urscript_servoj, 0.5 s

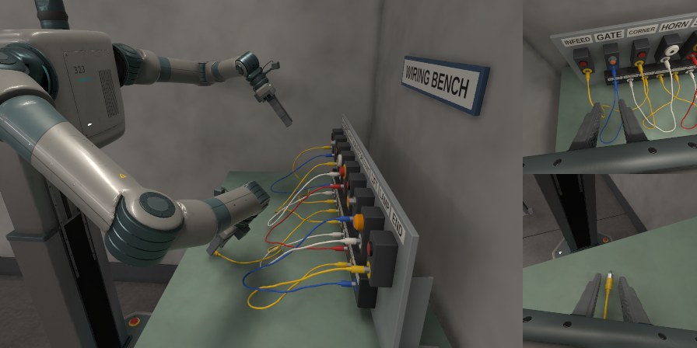R joints 58 24 -92 91 97 -73 -90, 409 -9 32, -52 28 -80, 48 88 0, 35. L joints 59 71 -56 125 57 -76 52, 611 405 321, 57 0 -82, 1 -100 0, 34. Torso joints 859. Base. Camera 667 -794 607, -13 91 -38, 99 12 -3
servoj([1.0096, 0.4148, -1.6095, 1.5942, 1.6947, -1.2698, -1.5658]) # right
rq_move(186) # right
servoj([1.0292, 1.2436, -0.9750, 2.1746, 1.0028, -1.3348, 0.9043]) # left
rq_move(186) # left
set_torso([0.859])
set_base([0.000, 0.000, 0.0000])

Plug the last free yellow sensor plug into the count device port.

servoj([0.9900, 0.4051, -1.6141, 1.5611, 1.6822, -1.2591, -1.5908]) # right
set_base([0.000, 0.000, 0.0002])
